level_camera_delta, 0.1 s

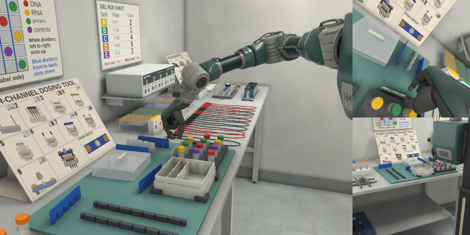R -8 359 990, 16 99 -5, -86 17 48, 4, tips 15 33 124, 16 61 125, 7 44 74, -10 40 66, -21 39 59. Camera 439, 0 28 96, 100 2 0

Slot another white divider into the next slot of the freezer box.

R500503501501500500501t500500500i501499500m500501499r500500500l500500500
